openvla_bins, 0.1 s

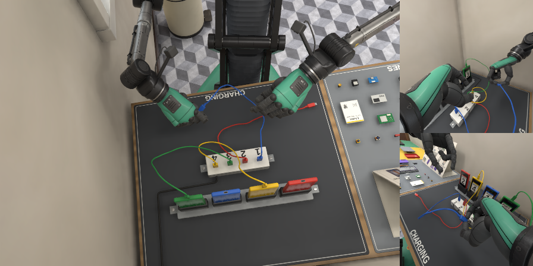R 1 -58 945, 48 13 87, 57 71 -42, 2, tips 18 34 106, 19 57 108, 6 45 63, -11 43 56, -22 41 51. L 147 -74 845, -57 28 77, 44 -69 58, 12, tips 15 -27 125, 16 -66 126, 6 -44 74, -10 -40 66, -22 -39 60. Base. Camera 1021, -10 -35 -93

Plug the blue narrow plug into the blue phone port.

136 127 123 130 136 117 0 128 128 128 128 128 128 128 128 128 128 128 128 128 128 128 121 126 128 120 137 137 33 128 128 128 128 128 128 128 128 128 128 128 128 128 128 128 128 128 128
